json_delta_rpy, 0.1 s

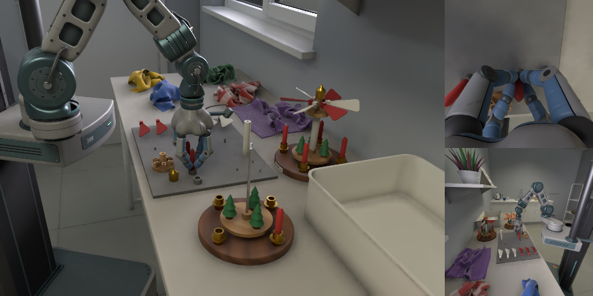R 438 45 51, 0 0 -100, -36 -93 0, 13, tips 0 -16 158, 15 0 158, 0 16 158, -16 0 158. Base. Camera 683 -854 563, -16 88 -45, 98 19 3

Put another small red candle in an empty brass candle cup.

{"arm": {"position": {"x": 0.0, "y": 0.0, "z": 8.9}, "grip": 0.00, "thumb": {"thumb_x": 0.0, "thumb_y": 2.9, "thumb_z": -2.3}, "index": {"index_x": -4.2, "index_y": 0.0, "index_z": -2.8}, "middle": {"middle_x": 0.0, "middle_y": -4.4, "middle_z": -2.6}, "ring": {"ring_x": 4.9, "ring_y": 0.0, "ring_z": -2.8}}}
